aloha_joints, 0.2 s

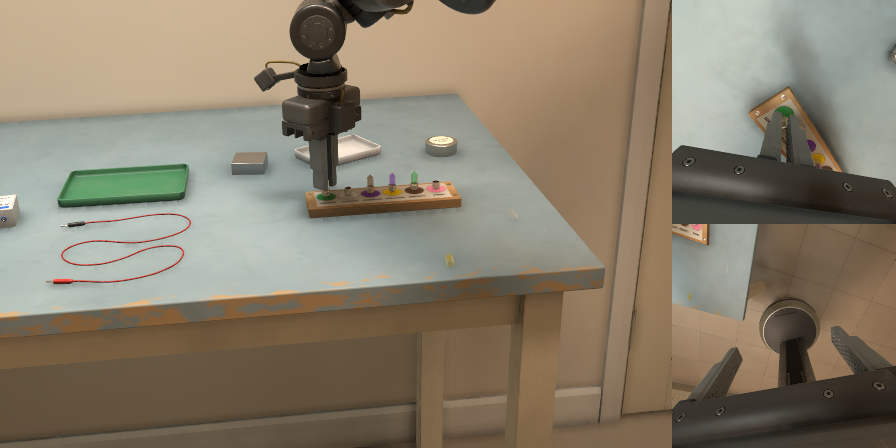R joints 148 0 -125 119 -33 37 -151, 386 -36 320, 0 0 -100, 0 -100 0, 110. L joints 86 2 -147 22 -56 48 143, 706 279 41, 0 0 -100, 25 -97 0, 7. Torso joints 749. Camera -238 920 489, 75 -52 -41, -58 -81 -3
[1.509, 0.036, -2.560, 0.390, -0.973, 0.843, 2.490, 0.07, 2.591, 0.009, -2.180, 2.082, -0.572, 0.643, -2.627, 1.00, 0.749]

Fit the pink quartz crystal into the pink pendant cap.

[1.509, 0.036, -2.560, 0.390, -0.972, 0.844, 2.490, 0.00, 2.591, 0.008, -2.180, 2.082, -0.572, 0.643, -2.627, 1.00, 0.749]
